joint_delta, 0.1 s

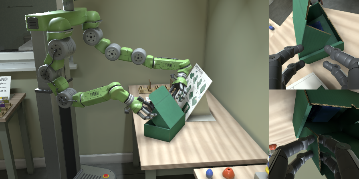R joints 3 -33 54 90 44 -75 -77, 563 -131 921, 73 32 -61, -18 94 27, 0, tips 18 -6 144, 18 8 148, -18 7 145, -18 -9 146. L joints 11 51 18 17 90 -125 -5, 648 125 923, -10 -75 -66, -79 46 -40, 39, tips 19 27 147, 18 -28 147, -18 -27 146, -18 27 147. Torso joints 700. Base. Camera 897 -1545 1599, -28 90 -34, 96 29 -2

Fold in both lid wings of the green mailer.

R501502499498505499497500t500507497i500481490m500484491r500514494 L475552442514431547482499t500500500i500501500m500500500r500500500 B500500500
